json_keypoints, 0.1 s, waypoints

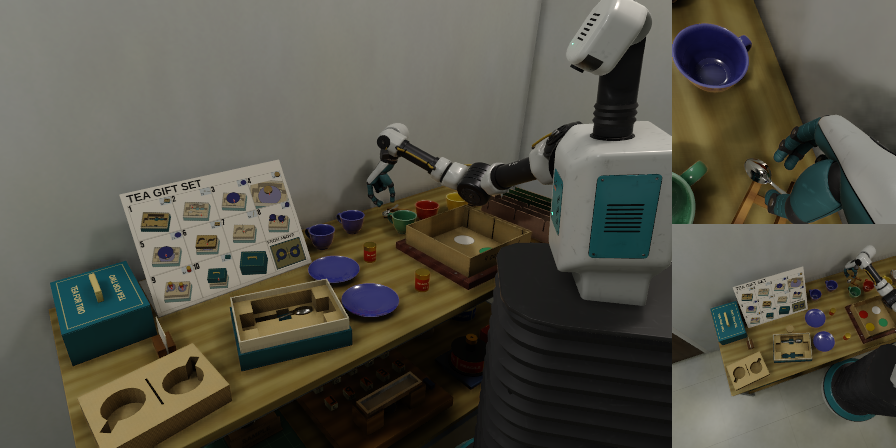R 500 -547 62, -37 5 -93, 92 -11 -37, 30, tips 15 25 125, 24 71 126, 6 70 125, -10 41 65, -21 39 59. Base. Camera 289 892 673, 23 -87 -43, -97 -25 -3
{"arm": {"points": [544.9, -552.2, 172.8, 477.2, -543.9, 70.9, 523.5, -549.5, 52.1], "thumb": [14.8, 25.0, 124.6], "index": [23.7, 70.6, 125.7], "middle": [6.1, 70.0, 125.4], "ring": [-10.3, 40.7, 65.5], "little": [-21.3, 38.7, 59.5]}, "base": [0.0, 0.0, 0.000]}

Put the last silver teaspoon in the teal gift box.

{"arm": {"points": [555.3, -545.3, 166.9, 488.7, -540.1, 65.8, 520.3, -542.8, 50.9], "thumb": [15.3, 31.0, 124.2], "index": [23.7, 61.5, 125.5], "middle": [6.1, 61.7, 125.2], "ring": [-10.0, 40.8, 65.0], "little": [-20.7, 38.7, 58.8]}, "base": [-0.2, -0.2, -0.001]}
